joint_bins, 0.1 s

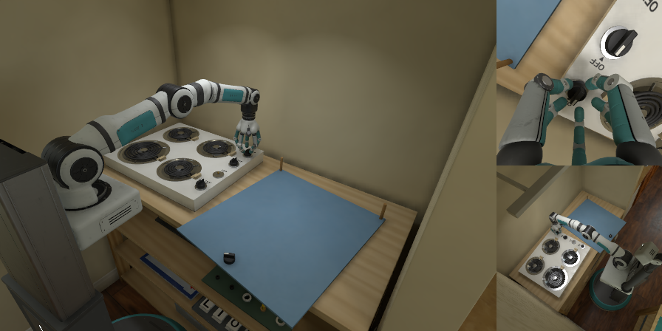R joints 7 71 36 1 74 -76, 798 -86 109, -2 2 -100, 37 93 2, 44, tips 0 -30 147, 29 -10 146, 17 24 146, -18 25 147, -28 -9 146. Torso joints 773. Base. Camera -275 -738 761, 74 44 -51, 52 -85 2

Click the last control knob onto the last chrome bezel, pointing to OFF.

130 115 148 128 121 128 71 128 128 128 128 128 128 128 128 128 128 128 128 128 128 128 128 128 128 128
